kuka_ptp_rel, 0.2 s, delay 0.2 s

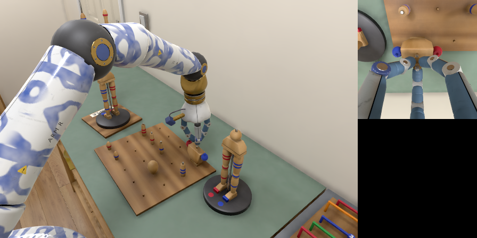R joints -28 50 -12 69 9 57 -43, 624 203 112, 8 -1 -100, 53 85 3, 7, tips 0 -12 146, 10 5 146, -10 6 146. Torso joints 590. Base. Camera 204 -283 624, 48 67 -56, 81 -59 -1

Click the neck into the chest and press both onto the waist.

PTP_REL {A1 0.94, A2 0.93, A3 0.64, A4 -1.94, A5 0.58, A6 2.46, A7 -0.46}
GRIP(11.4)
